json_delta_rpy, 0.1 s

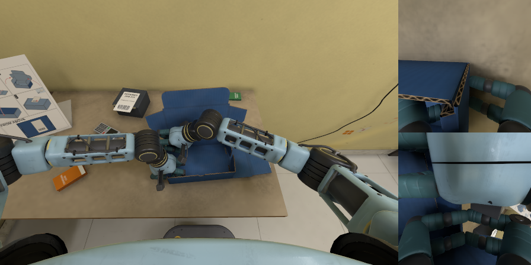R 422 126 70, 9 70 -71, -6 72 69, 0, tips 18 -2 102, 19 8 105, -19 5 102, -19 -5 102. L 342 103 -1, 1 -15 -99, -8 99 -15, 5, tips 19 12 107, 19 -10 106, -19 -9 105, -19 12 109. Base. Head 0 56. Camera 122 0 600, 56 0 -83, 0 -100 0

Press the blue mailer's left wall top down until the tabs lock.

{"right": {"index": {"index_x": 0.0, "index_y": 1.0, "index_z": 0.7}, "middle": {"middle_x": 0.0, "middle_y": 1.1, "middle_z": 1.1}}, "left": {"position": {"x": 0.2, "y": 0.0, "z": 0.8}, "grip": 0.00}}
